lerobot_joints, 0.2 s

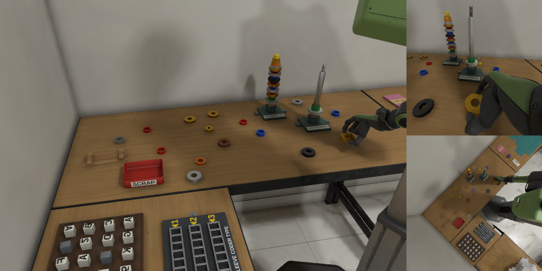R joints -39 24 86 0 71, 238 -298 44, 32 42 -85, 80 -60 0, 29, tips 16 17 112, 16 76 111, 6 45 64, -10 42 56. Torso joints 891. Base. Camera -197 674 704, 66 -50 -56, -61 -79 -2
{"j1.pos": -39.2, "j2.pos": 23.9, "j3.pos": 85.8, "j4.pos": 0.3, "j5.pos": 71.1, "grip.pos": 30, "thumb_x.pos": 15.8, "thumb_y.pos": 16.7, "thumb_z.pos": 112.0, "index_x.pos": 15.6, "index_y.pos": 76.2, "index_z.pos": 111.0, "middle_x.pos": 6.4, "middle_y.pos": 44.8, "middle_z.pos": 63.6, "ring_x.pos": -9.9, "ring_y.pos": 42.0, "ring_z.pos": 56.0, "t1.pos": 891.5, "forward.pos": 0.0, "left.pos": 0.0, "turn_left.pos": 0.0}

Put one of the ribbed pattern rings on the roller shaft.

{"j1.pos": -39.3, "j2.pos": 25.5, "j3.pos": 89.5, "j4.pos": -4.5, "j5.pos": 73.5, "grip.pos": 14, "thumb_x.pos": 16.4, "thumb_y.pos": 24.3, "thumb_z.pos": 110.5, "index_x.pos": 16.6, "index_y.pos": 68.9, "index_z.pos": 109.8, "middle_x.pos": 6.4, "middle_y.pos": 44.8, "middle_z.pos": 63.5, "ring_x.pos": -9.9, "ring_y.pos": 42.1, "ring_z.pos": 55.8, "t1.pos": 891.6, "forward.pos": 0.0, "left.pos": 0.0, "turn_left.pos": 0.0}
